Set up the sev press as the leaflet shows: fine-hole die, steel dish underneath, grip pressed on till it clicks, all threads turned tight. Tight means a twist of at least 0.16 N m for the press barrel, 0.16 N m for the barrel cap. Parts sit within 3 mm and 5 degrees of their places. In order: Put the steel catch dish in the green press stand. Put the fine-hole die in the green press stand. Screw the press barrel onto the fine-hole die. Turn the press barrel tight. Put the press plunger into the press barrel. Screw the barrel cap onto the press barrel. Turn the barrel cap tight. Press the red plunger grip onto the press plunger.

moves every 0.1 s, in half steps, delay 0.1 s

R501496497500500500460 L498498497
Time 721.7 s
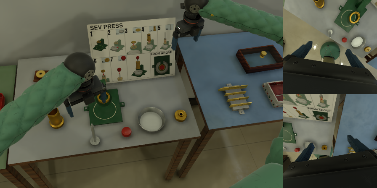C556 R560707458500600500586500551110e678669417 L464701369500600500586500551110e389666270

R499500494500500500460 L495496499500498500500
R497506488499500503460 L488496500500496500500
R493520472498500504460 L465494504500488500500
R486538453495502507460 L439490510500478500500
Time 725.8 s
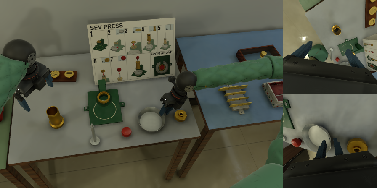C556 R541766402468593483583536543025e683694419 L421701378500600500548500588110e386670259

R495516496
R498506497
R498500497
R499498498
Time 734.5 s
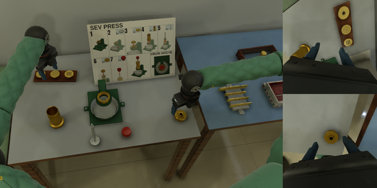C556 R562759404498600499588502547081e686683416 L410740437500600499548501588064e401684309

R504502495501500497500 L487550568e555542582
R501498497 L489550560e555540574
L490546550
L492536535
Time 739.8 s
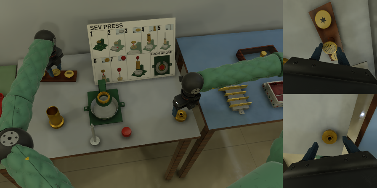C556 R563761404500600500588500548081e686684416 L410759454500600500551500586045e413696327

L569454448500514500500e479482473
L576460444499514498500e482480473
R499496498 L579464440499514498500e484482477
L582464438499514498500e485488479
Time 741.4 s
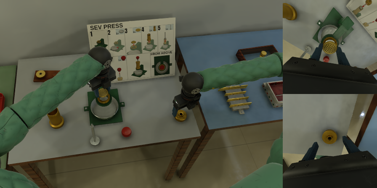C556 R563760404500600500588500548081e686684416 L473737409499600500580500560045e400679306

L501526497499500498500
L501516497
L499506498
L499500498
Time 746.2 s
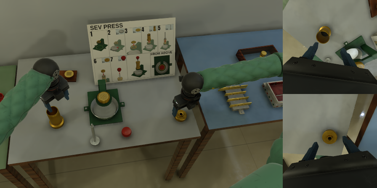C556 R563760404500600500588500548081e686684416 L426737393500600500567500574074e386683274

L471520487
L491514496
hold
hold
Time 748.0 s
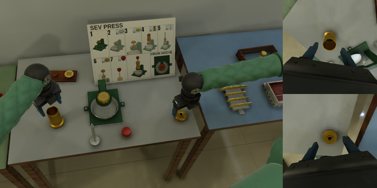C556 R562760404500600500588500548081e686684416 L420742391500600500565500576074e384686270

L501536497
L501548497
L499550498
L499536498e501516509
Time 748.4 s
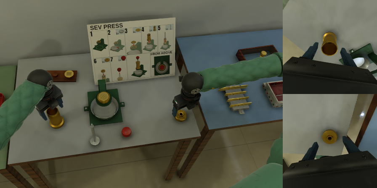C556 R562760404500600500588500548081e686684416 L420751391500600500565500576074e384689270

L501524497e503508512
L502512499
hold
hold
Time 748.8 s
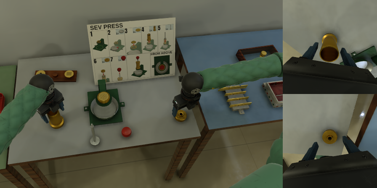C556 R562760404500600500588500548081e686684416 L420756391500600500565500576074e384691270

L501498497
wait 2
L499496498500500500460
L499496498500500500460
L501498497500500500460
L501498497500500500460
L502498499500500500460
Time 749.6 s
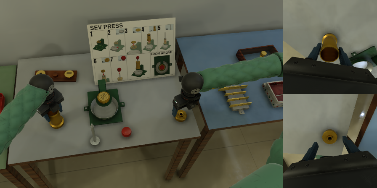C556 R562760404500600500588500548081e686684416 L420756391500600500565500576050e384691270

L502498499500500500490
L502498499500500500490
L501498497500500500490
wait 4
L502492499500498500500
L503484501500496500500
L511464503500492500500
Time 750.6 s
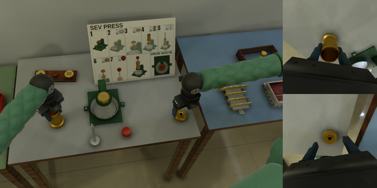C556 R562760404500600500588500548081e686684416 L420756391500600499564500577050e384691270

L524446505501486502500
L541434511501480502500
L553430515500476500500e516472544
L563430521502472499500e520466551
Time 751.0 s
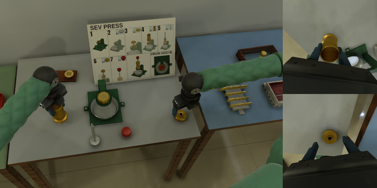C556 R562760404500600500588500548081e686684416 L427745393500600500554500584050e385687273

L571434523502468499500e523468556
L580434525500468500500e527468563
L581438524500468500500e529468562
L582436526500466500500e533460560
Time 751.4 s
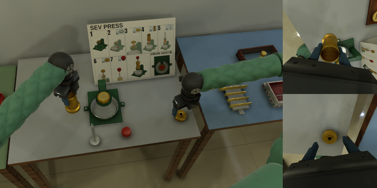C556 R562760404500600500588500548081e686684416 L445730400500600500530500595050e391677285

L582436526500466500500
L581438524500466500500
L577444525502468499500
L571456523502470499500e537472555
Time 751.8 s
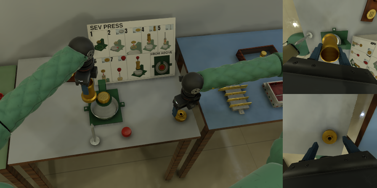C556 R563760404500600500588500548081e686684416 L463718406500600500505500600050e398668297

L565472520500470500500e535478551
L546500510500478500500e523498540
L521528504502488499500e510514524
L504540500502492499500
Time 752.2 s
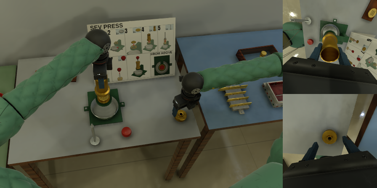C556 R563761404500600500588500548081e686684416 L473717409500600500489500599050e403665303

L501536497
L500524496
L500512496
L501502497
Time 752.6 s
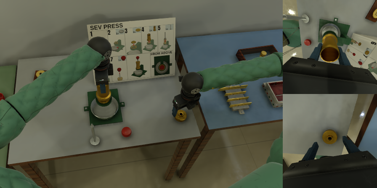C556 R563760404500600500588500548081e686684416 L473725409500600500486500599050e402669304

L499498498
hold
hold
hold
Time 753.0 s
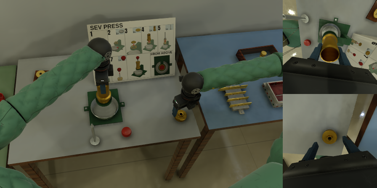C556 R563760404500600500588500548081e686684416 L473725410500600500486500599050e402669304

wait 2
L500496496
L500500496
L498502497
L498500497
L501500497
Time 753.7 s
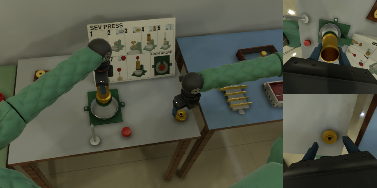C556 R563760404500600500588500548081e686684416 L473726409500600500486500599050e402670304

L501502497
hold
hold
hold
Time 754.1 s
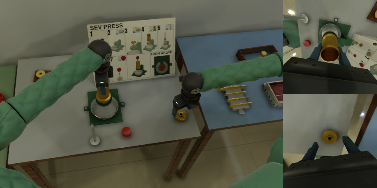C556 R563760404500600500588500548081e686684416 L473727409500600500486500599050e402670304

L499498498
L499502498500506500500
L500500496500534500500
L501500497500568500500e502518511
L501500497500590500500
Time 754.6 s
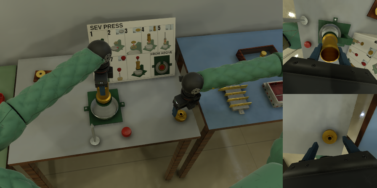C556 R563760404500600500588500548081e686684416 L473728409500600500498500600050e401671305

L501500497500604500500e500528512
L501500497500610500500
L501500497500608500500e500526512
L501498497500610500500
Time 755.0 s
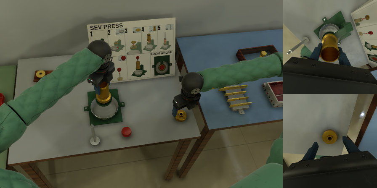C556 R563760404500600500588500548081e686684416 L473728409500600500573500568050e401676305

L501498497500612500500e499528510
L502498499500610500500
L502498499500612500500e503522512
L502498499500610500500
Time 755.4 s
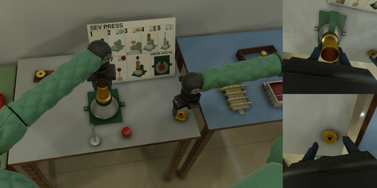C556 R563760404500600500588500548081e686684416 L473728409500600500600500502050e400680306

L502498499500610500500e502524511
L502498499500608500500
L502498499500610500500e501524509
L502498499500610500500e504516511
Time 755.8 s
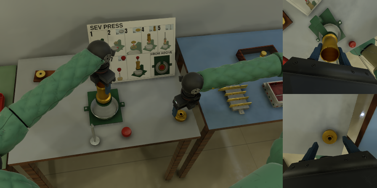C556 R563760404500600500588500548081e686684416 L473728409500600500569500428050e400683307

L502498499500612500500
L502498499500608500500e501524509
L503498498500610500500
L503498498500612500500e504518511
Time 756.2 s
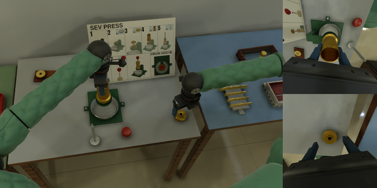C556 R563760404500600500588500548081e686684416 L472728409500600500484500401050e400687307

L502498496500612500500
L502498496500612500500e503520510
L502496496500610500500
L502496496500598500500e502518508
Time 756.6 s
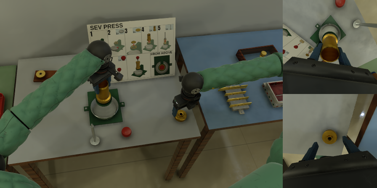C556 R563760404500600500588500548081e686684416 L473728409500600500422500438050e399689308

L502496496500584500500
L502496496500550500500
hold
hold
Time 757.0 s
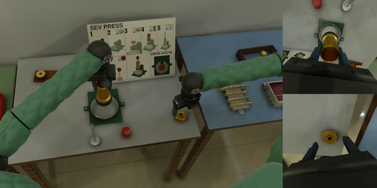C556 R563760404500600500588500548081e686684416 L473728409500600500400500492050e399691308

hold
L501498497500500500513
hold
hold
hold
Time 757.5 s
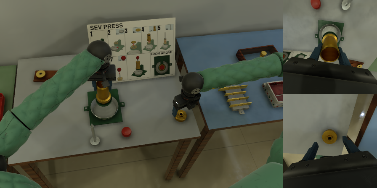C556 R563760404500600500588500548081e686684416 L473728409500600500400500493060e399692308

hold
hold
L500498496500482500500e502500503
L500498496500448500500
L499496498500422500500e503496505
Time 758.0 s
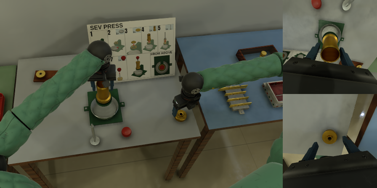C556 R563760404500600500588500548081e686684416 L473728409500600500402500482063e399691308

L499496498500406500500
L501496497500402500500e506490506
L501498497500400500500
L499496498500400500500
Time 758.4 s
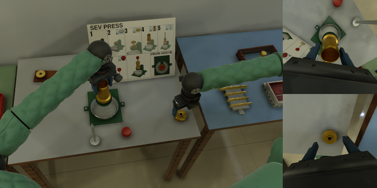C556 R563761404500600500588500548081e686684416 L473728409500600500430500429063e400689308

L499496498500400500500e502494503
L500498496500402500500
L500496496500400500500e506488506
L499498498500400500500
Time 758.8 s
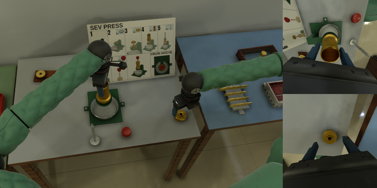C556 R563760404500600500588500548081e686684416 L473728409500600500498500400063e400686307

L499496498502402499500
L501498497500402500500e506490506
L500496496500398500500
L501496497500400500500
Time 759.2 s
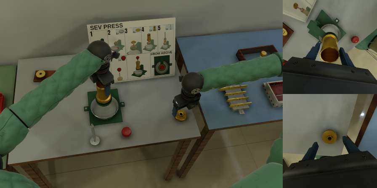C556 R563760404500600500588500548081e686684416 L473728409500600500567500426063e400683307

L499498498500402500500e502494503
L499498498500400500500
L499496498500400500500e505488504
L501498497500402500500
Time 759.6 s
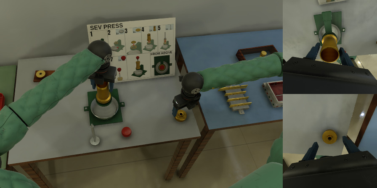C556 R563760404500600500588500548081e686684416 L473728409500600500600500493063e400680306

L501496497500400500500e504490502
L500498496500398500500
L498496497500400500500e507484505
L499496498502402499500
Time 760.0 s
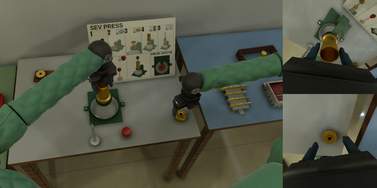C556 R563760404500600500588500548081e686684416 L473728409500600499577500564063e401676306

L499496498502398499500
L500498496500402500500e505490504
L500496496500410500500
L499496498500436500500
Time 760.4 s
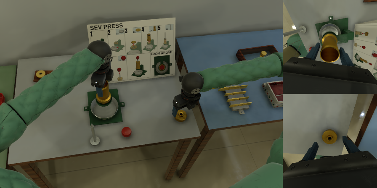C556 R562760404500600500588500548081e686684416 L473728409500600500505500600063e401671305

L499498498500470500500
hold
hold
hold
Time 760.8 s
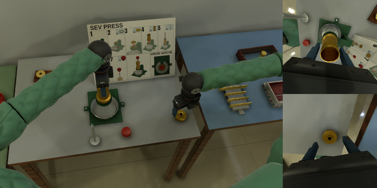C556 R563760404500600500588500548081e686684416 L473728409500600500483500599063e402671305

hold
hold
L498498497
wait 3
L501496497500500500460
L501496497500500500460
